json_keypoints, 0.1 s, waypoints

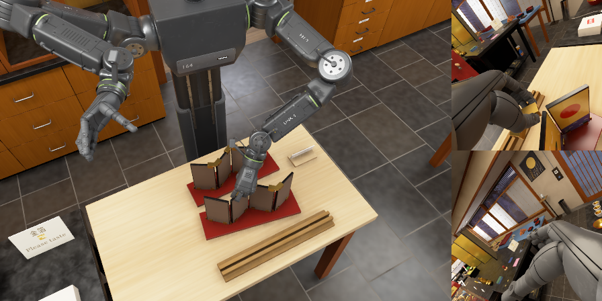R 529 -299 1468, 96 26 -12, 26 -96 -6, 81, tips 13 -10 103, 18 89 104, 3 90 105, -11 90 102, -24 88 86. L 473 -23 1006, -9 -24 -97, -87 49 -5, 11, tips 14 -25 105, 21 -49 106, 5 -50 105, -8 -36 47, -18 -35 43. Base. Camera 1019 -194 2011, -58 15 -80, 30 95 -4
{"right": {"points": [414.5, -330.7, 1482.5, 516.2, -250.4, 1470.9, 542.3, -347.4, 1465.3], "thumb": [12.5, -10.4, 103.3], "index": [17.8, 89.0, 104.3], "middle": [3.3, 89.6, 105.3], "ring": [-10.6, 89.9, 102.2], "little": [-23.6, 87.9, 85.8]}, "left": {"points": [483.5, 6.1, 1121.5, 459.6, -15.4, 1004.8, 486.8, -30.8, 1006.3], "thumb": [13.6, -25.5, 104.5], "index": [20.7, -48.8, 106.0], "middle": [5.3, -50.0, 104.8], "ring": [-8.2, -36.2, 47.1], "little": [-18.4, -35.3, 42.7]}, "base": [0.0, 0.0, 0.000]}

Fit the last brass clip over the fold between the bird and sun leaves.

{"right": {"points": [414.4, -330.4, 1482.4, 516.1, -250.0, 1470.9, 542.3, -347.0, 1465.4]}, "left": {"points": [477.5, -17.7, 1114.4, 458.4, -42.2, 998.1, 476.0, -52.3, 999.1], "thumb": [15.6, -48.3, 95.5], "index": [17.4, -36.9, 101.0], "middle": [4.7, -41.0, 100.7], "ring": [-8.3, -35.5, 46.7], "little": [-17.9, -34.4, 42.8]}, "base": [0.7, -0.1, 0.000]}
